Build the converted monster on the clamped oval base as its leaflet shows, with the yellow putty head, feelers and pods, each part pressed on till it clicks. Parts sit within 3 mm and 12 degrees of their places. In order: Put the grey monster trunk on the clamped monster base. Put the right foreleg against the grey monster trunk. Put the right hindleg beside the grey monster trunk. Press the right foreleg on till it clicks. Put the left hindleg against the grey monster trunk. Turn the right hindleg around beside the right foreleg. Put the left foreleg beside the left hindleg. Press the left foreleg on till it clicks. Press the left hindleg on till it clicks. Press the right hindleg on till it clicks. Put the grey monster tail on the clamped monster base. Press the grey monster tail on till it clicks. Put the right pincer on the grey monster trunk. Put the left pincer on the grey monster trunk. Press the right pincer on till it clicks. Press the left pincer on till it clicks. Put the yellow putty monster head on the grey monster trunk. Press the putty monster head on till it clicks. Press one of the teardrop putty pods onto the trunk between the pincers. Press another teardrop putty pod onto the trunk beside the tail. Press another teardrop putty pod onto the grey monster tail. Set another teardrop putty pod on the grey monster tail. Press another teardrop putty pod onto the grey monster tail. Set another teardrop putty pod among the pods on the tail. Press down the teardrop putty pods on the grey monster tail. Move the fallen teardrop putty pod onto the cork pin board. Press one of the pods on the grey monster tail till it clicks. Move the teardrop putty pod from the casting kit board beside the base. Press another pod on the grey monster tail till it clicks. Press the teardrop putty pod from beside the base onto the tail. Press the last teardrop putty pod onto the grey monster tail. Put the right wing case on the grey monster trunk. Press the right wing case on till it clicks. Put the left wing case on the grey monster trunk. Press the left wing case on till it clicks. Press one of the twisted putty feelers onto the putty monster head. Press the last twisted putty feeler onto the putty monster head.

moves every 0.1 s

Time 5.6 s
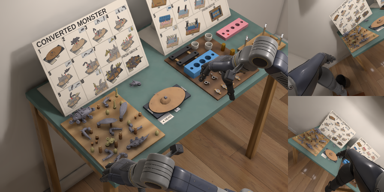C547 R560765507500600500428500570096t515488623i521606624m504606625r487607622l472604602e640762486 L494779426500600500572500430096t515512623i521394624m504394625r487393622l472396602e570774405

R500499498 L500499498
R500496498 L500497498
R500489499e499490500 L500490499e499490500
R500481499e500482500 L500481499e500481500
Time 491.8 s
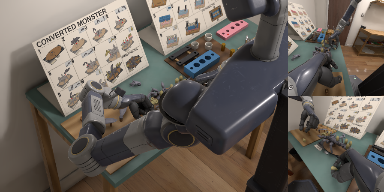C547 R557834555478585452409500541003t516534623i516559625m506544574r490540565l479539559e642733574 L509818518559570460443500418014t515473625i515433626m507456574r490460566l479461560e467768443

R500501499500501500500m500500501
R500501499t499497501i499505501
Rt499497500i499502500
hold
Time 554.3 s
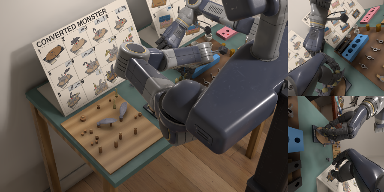C547 R519813598438578503483490402012t515533624i524561625m506560625r490540566l479540559e608763573 L544816573500600500539500408008t514465624i524443626m506442625r490459562l479460556e495737504

L501501499499500500500
hold
L501500499499500499500
hold
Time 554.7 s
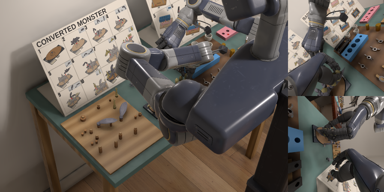C547 R519813598438578503483490402012t515533624i524561625m506560625r490540566l479540559e608763573 L544817574501600499539499408008t514465624i524443626m506442625r490459562l479460556e495737504

L500501498
L500503498
L500504498
L500503499t501496499
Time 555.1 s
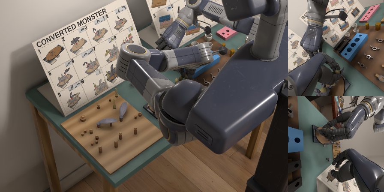C547 R519813598438578503483490402012t515533624i524561625m506560625r490540566l479540559e608763573 L545818573501600499539499408008t514465624i524443626m506442625r490459562l479460556e495738504

L500503499
L500503499
hold
L500500498
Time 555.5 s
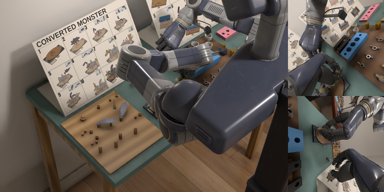C547 R519813598438578503483490402012t515533624i524561625m506560625r490540566l479540559e608763573 L545819573501600499539499408008t515465624i524443626m506442625r490459562l479460556e496739504

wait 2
Lt500498500i500501500m500501500
Lt499500500i500500501m500500501
Lt500502500i500498500m500498500
Lt500502500
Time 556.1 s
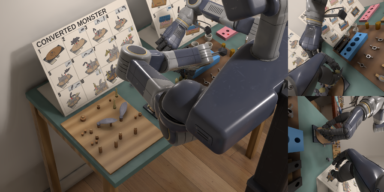C547 R519813598438578503483490402012t515533624i524561625m506560625r490540566l479540559e608763573 L545819573501600499539499408010t515466624i524442626m506441626r490459562l479460556e496739504

Lt500502500i500498499m500498499
hold
Lm500501500
L499498498m500501500
L499497498
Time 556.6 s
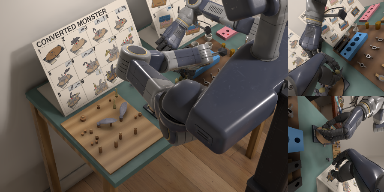C547 R519813598438578503483490402012t515533624i524561625m506560625r490540566l479540559e608763573 L544819573501600499539499408012t515467625i524440625m506440625r490459562l479460556e495739504

L500496499
L500497499
hold
hold
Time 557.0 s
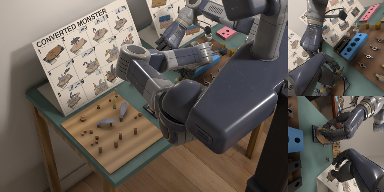C547 R519813598438578503483490402012t515533624i524561625m506560625r490540566l479540559e608763573 L544819573501600499539499408012t515467625i524440625m506440625r490459562l479460556e495738504

Lt500494500i500505500m500504500r500501504l500501504
hold
Lt500494500i500506500m500505500
Lt500496498i499502499m500501499
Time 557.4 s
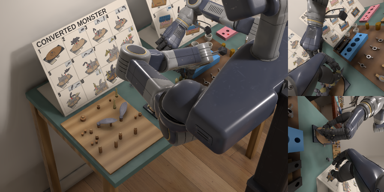C547 R519813598438578503483490402012t515533624i524561625m506560625r490540566l479540559e608763573 L544818573501600499539499408008t515465625i524443626m506442626r490460566l479461559e495738504

Lt500495498r500499498l500500498
hold
L500499498r500500497l501500497
L500498498i500503499m500502499r500500498l501499498
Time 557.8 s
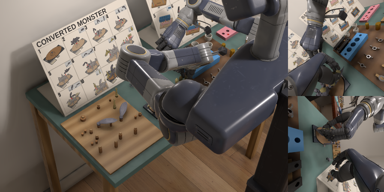C547 R519813598438578503483490402012t515533624i524561625m506560625r490540566l479540559e608763573 L544819573501600499539499408008t515464625i524442626m506442625r490459564l479461557e495738504

hold
hold
hold
hold
L500500498t501489496i498506498m499505498r500500499
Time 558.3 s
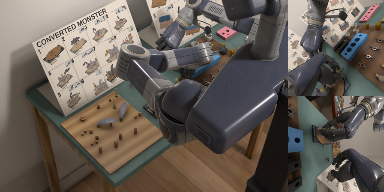C547 R519813598438578503483490402012t515533624i524561625m506560625r490540566l479540559e608763573 L544818573501600499539499408008t515464625i524443626m507442625r490459562l479460556e495738504

L500501498t503479492i497511496m499510496r499499498l500500499
L500503498t504470486i497516493m499514493r500500497l500500498
L500503499i497516493m499514493r500500497l500500498
L500504498r500499497l500499498
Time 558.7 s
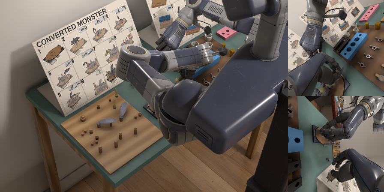C547 R519813598438578503483490402012t515533624i524561625m506560625r490540566l479540559e608763573 L545819573501600499538499408003t515462624i525445625m506443625r490459560l479460554e495739504

L499506498l500499498
L499507499m500514493r500499498l500499498e502500501
L498509499
L498510499r500499498l500499499
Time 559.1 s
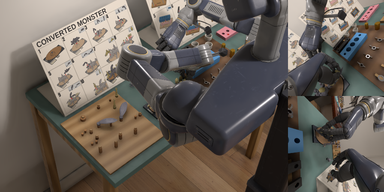C547 R519813598438578503483490402012t515533624i524561625m506560625r490540566l479540559e608764573 L545819573501600500538499408002t514461623i524446624m504443624r490458557l478459552e496738505

L498511498
hold
hold
L498509498499500500500
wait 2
L498506498t503479491i498508497m502509496l500500499
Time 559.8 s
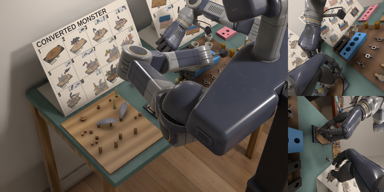C547 R519813598438578503483490402012t515533624i524561625m506560625r490540566l479540559e607764573 L545820573501600500538500407001t515461623i524447624m504444624r490457556l478458551e496739505

L498503498t502484494i498505498m502506498
L498501498t501488496i498504499m501505499
L499500499t501490497i498503499m500504499
L499500499t500492498i499503499
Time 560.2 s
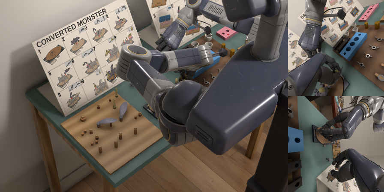C547 R519813598438578503483490402012t515533624i524561625m506560625r490540566l479540559e607764573 L545820573501600499538499407003t515462624i524445625m505443625r490457556l478458550e496739504

Lt501493498i499502499m501503499
Lt501494498l501500501
Lt501495499r499500501l501501501
Lt500497499i499501500m500502499r500500501
Lt500499500i500501500m500501500l499500500
Lt500500499i500500499m500499500r500500499
Lt500501499i500499499m500497500r500500499l500499499
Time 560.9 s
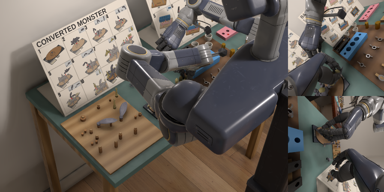C547 R519813598438578503483490402012t515533624i524561625m506560625r490540566l479540559e608764573 L545820573501600499538499408006t515464624i525444625m506442625r490457556l477458551e496739504

Lt500502500i500498500m500497500
hold
Li500499500m500499500
Lm500501500
Lm500501500
L500497498
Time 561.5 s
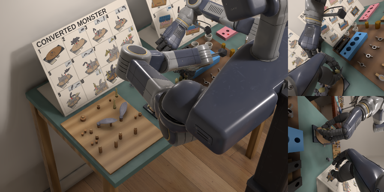C547 R519813598438578503483490402012t515533624i524561625m506560625r490540566l479540559e608764573 L544820573501600499538499408010t515466624i525441625m506440625r490458556l478458550e496739504

L500494498
L500492499
L500490499
L500487498
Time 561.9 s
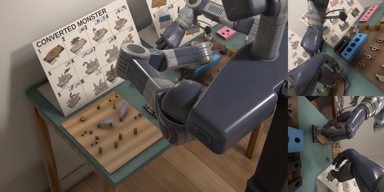C547 R519813598438578503483490402012t515533624i524561625m506560625r490540566l479540559e608764573 L544817573501600499538499408010t515466624i525441625m506440625r490458556l478458550e495737504

L500484498t500501500i499499500r500500503l500500503
L500483499m500499500r500501504l500501504e499490501
L500486499m501499500r500502507l501503506e498490500
L500492498r500501504l500502503
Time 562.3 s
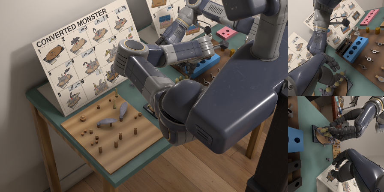C547 R519813598438578503483490402012t515533624i524561625m506560625r490540566l479540559e608763573 L545811573501600499538499408012t515467624i524440625m506440625r490459560l478459555e494733504

Lr500500504l501502504
Lr500500502
Lr500500502
Lr500500502l500500502
Lr500500502
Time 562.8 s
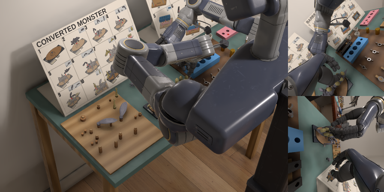C547 R519813598438578503483490402012t515533624i524561625m506560625r490540566l479540559e608763573 L545810573501600499538499408012t515467624i524440625m507439625r490459565l479461560e494733504

Lr500501501
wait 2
R495494494501499499500 L496494496500503500500t500509500i500491500m500491500
R488490489502498499500 L491489493500508500500t500517500i500483500m500484500
R477492481503495498500 L483491487501515500500
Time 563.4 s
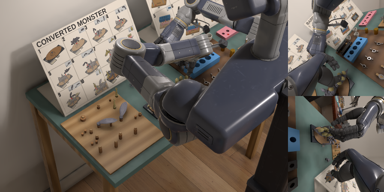C547 R517811597438579503484491402012t515533624i524561625m506560625r490540566l479540559e607763573 L543808572501600499533498406028t515474625i524432625m507431625r490460566l478461560e490732502

R467496474504493497500 L475496481501521500500e464490476
R457498467505491496500 L468499477500526500500t500503500e459489468
R453499464505490496500 L465499475500530500500e459486463
R454500463505490496500 L464500474500532500500
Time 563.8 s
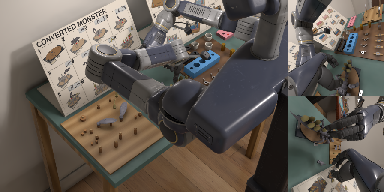C547 R500811583443582500497498400012t515533624i524561625m506560625r490540566l479540559e592760574 L530807563500600499496499400045t515483624i524423625m507424625r490460566l478461560e473726489

R458502467505492496500e454487493 L465500474500531500500e474472467
R472507477504494497500 L470498478500526500500e484472475
R487512488 L475498484500521500500
R494515493501498500500 L479499486500519500500
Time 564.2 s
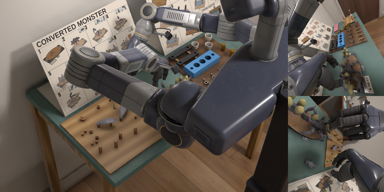C547 R487814573447585500506504400012t515533624i524561625m506560625r490540566l479540559e578757571 L516807554499600499457499410045t515483624i524423625m507424625r490460566l478461560e464718476

R496514495 L478499484500521500500e480540463
R498512497 L474500481500524501500e483551461
R500508499 L470500479500526501500e490541467
R501504499 L468500477500529501500e496528478
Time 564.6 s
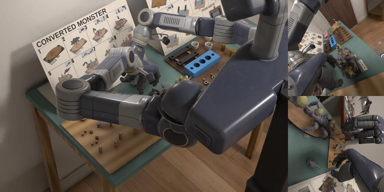C547 R485820572447585499507504400012t515533624i524561625m506560625r490540566l479540559e575758569 L505807546498600500430499429045t515483624i524423625m507423625r490460566l478461560e457734461

L467499476500531501500e498518484
L466499475499532501500e500511493
L467500476499530501500e501506500
L471502480499526501500e502502505
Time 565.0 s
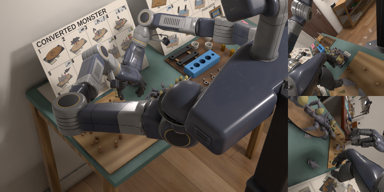C547 R485820572446584499507504400012t515533624i524561625m506560625r490540566l479540559e575758568 L490807536498600501406499467045t515483624i524423625m507423625r490460566l478461560e457740455

L477505484499521501500e502500506
L487510491499513501500
L495513496
L500509498
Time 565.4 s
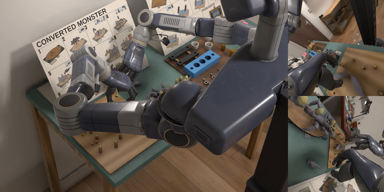C547 R485820573446584499507504400012t515533624i524561625m506560625r490540566l479540559e575758568 L483811531498600501401498487045t515483624i524423625m507423625r490460566l478461560e457741457

L501503499500501501500
hold
hold
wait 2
R502499499 L501499500
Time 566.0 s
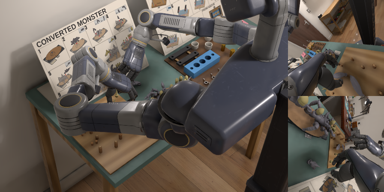C547 R485820573446584499507504400012t515533624i524561625m506560625r490540566l479540559e575758568 L483812531497600501401498488045t515483624i524423625m507423625r490460566l478461560e458742457

hold
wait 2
Li500499501
Lt500504501i499494502m499506497
Lt500514501i497484502m498521485
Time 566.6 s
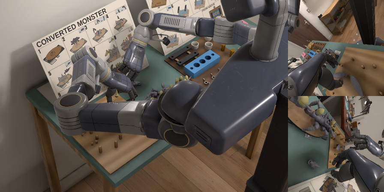C547 R485820573446584499507504400012t515533624i524561625m506560625r490540566l479540559e575758569 L483812532497600501401497488048t515486625i523419626m506427623r490460566l478461560e458742458

Lt500523500i495477499m499531465
Lt500524498i494479497m501524458
Li494487497m501511467
Lm501502487
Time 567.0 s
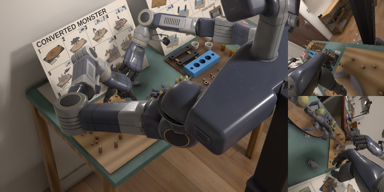C547 R485820573446584499507504400012t515533624i524561625m506560625r490540566l479540559e575758569 L483812532497600501401497488071t515511623i516395624m506456578r490460566l478461560e458742457

Lm500501494
hold
hold
Lm500500499
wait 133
Lt500490501i500506501
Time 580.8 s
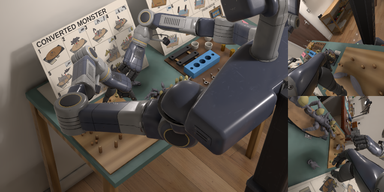C547 R485820573446584499507504400012t515533624i524561625m506560625r490540566l479540559e575758569 L483812532497600501401497488071t515512623i515396624m506457574r490460566l478461560e458742457

Lt500483501i500512501
Lt500485501i500512501
Lt500487500i500507499
Lt500486500i500508499
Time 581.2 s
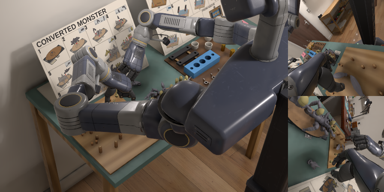C547 R485820573446584499507504400012t515533624i524561625m506560625r490540566l479540559e575758569 L483812532497600501401497488047t515495624i515410626m506457574r490460566l478461560e458742457

Lt500486500i500510500
Lt500488500i500511500
Lt500491500i500512500
Lt500492500i500512500
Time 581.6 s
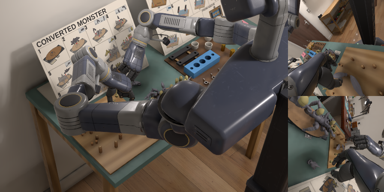C547 R485820573446584499507504400012t515533624i524561625m506560625r490540566l479540559e575758569 L483812532497600501401497488025t515479624i515422626m506457574r490460566l478461560e458742457

Lt500492500i500512500
Lt501494499i501509499l500500499
Lt500501500i500502500l501500500
Lt500496499i500506499
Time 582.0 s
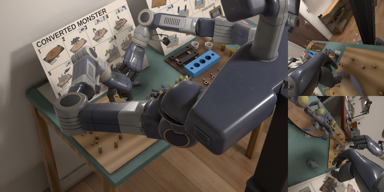C547 R485820573446584499507504400012t515533624i524561625m506560625r490540566l479540559e575758569 L483812532497600501401497488012t515472624i516434625m506457574r490460566l479461559e458742457

Lt502478493i503523492m500500498r500499498l500500498
Lt500498500i500501500m500499500r499500500l499500500
Li499494502m500500501r500500501l500500501
hold
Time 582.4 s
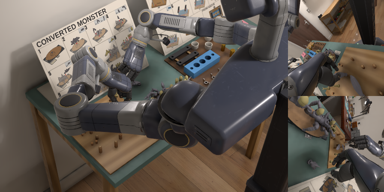C547 R485820573446584499507504400012t515533624i524561625m506560625r490540566l479540559e575758569 L483812532497600501401497488004t516467623i516439625m506456574r490460565l478461559e458742457

Ll501500500
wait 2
L501500499
hold
L501501499500499500500
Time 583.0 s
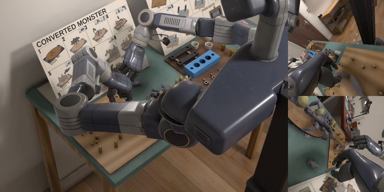C547 R485820573446584499507504400012t515533624i524561625m506560625r490540566l479540559e575758569 L483812531497600501401497488010t515471624i515436626m506457575r490460566l479461559e458742457

hold
L501501500
L501501500
L501501499
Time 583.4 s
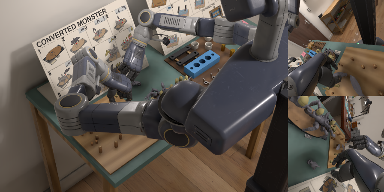C547 R485820573446584499507504400012t515533624i524561625m506560625r490540566l479540559e575758569 L483813532497600501401498487010t515471624i515436626m506457575r490460566l479461559e458742457

L501501499
L501502499
L501503499
L501503499500499500500
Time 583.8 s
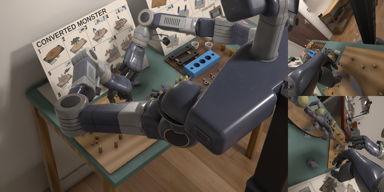C547 R485820573446584499507504400012t515533624i524561625m506560625r490540566l479540559e575758569 L483814531497600501401498487010t515471624i515436626m506457575r490460566l479461559e458743457

L501503500
L501503500
L501504499
L501506499500499501500
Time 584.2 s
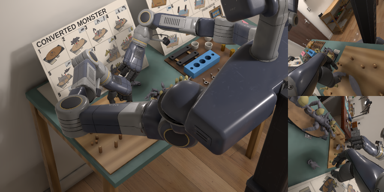C547 R485820573446584499507504400012t515533624i524561625m506560625r490540566l479540559e575758569 L483816532497600501401497486010t515471624i515436626m506457575r490460566l479461559e458744458

L501507499
L501507499500499500500
L501508499
L501508499499499500500
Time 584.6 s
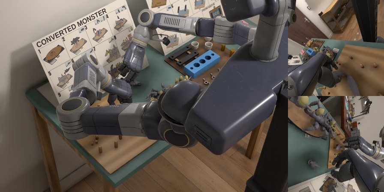C547 R485820573446584499507504400012t515533624i524561625m506560625r490540566l479540559e575758569 L483819531497600500401497485010t515471624i515436626m506457575r490460566l479461559e459746458

L501507500
L501505500
L501504499e501500503
L501504499e501500503
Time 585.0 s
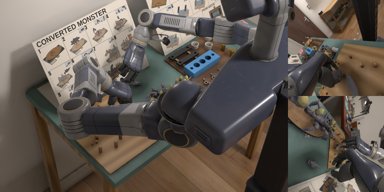C547 R485820573446584499507504400012t515533624i524561625m506560625r490540566l479540559e575758569 L483822531497600499401497484010t515471624i515436626m506457575r490460566l479461559e459747458

Le501500502
hold
hold
L501505499501500500500
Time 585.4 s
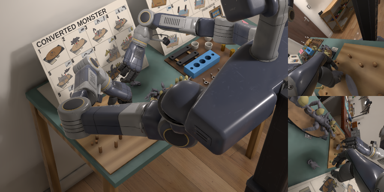C547 R485820573446584499507504400012t515533624i524561625m506560625r490540566l479540559e575758569 L483823532497600500401497484010t515471624i515436626m506457575r490460566l479461559e459747459

L501511499
L500513499
L500511500
L501508500
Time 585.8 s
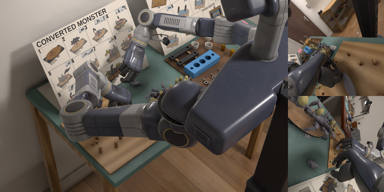C547 R485820573446584499507504400012t515533624i524561625m506560625r490540566l479540559e575758569 L483828532497600500401497484010t515471624i515436626m506457575r490460566l479461559e461750459

L501506499
hold
hold
hold
Lt500495500i500506500
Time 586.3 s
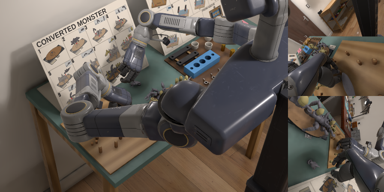C547 R485820573446584499507504400012t515533624i524561625m506560625r490540566l479540559e575758569 L483829531497600500401497484010t515471624i515436626m506457575r490460566l479461559e461751459

hold
Li501506500
Lt500496500i501507500
Lt500499500i501504499
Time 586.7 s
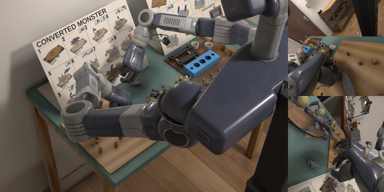C547 R485820573446584499507504400012t515533624i524561625m506560625r490540566l479540559e575758569 L483829531497600500401497484003t515467625i516441627m506457575r490460566l479461559e461751459

L501500499t500495498i501508497m500500498r500500498l500500499
Lt501490496i502511495m500500497r500500497l500500497
Lt501490497m500500497l501500497
Lm500500497r500500497
